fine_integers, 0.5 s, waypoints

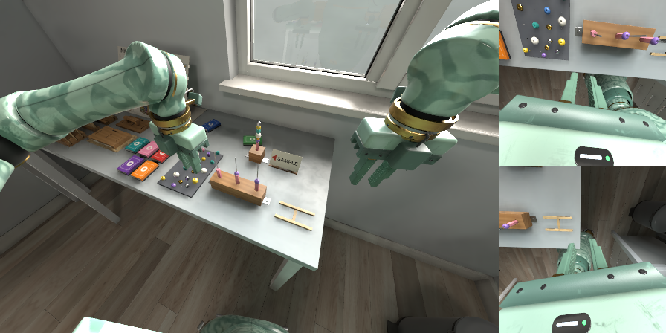R 439 -188 212, 0 1 -100, 0 -100 -1, 26. L 462 193 167, 1 -1 -100, -38 -92 0, 21. Base. Camera 205 11 475, 66 9 -74, 14 -99 0
43940,-18769,21204,-31352,16,52,2650,46240,19349,16665,30745,-6127,232,2095,0,0,0

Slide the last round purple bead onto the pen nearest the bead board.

43959,-18777,21208,-31363,15,48,2650,49217,31124,5377,31440,-128,192,2095,1,2,-5
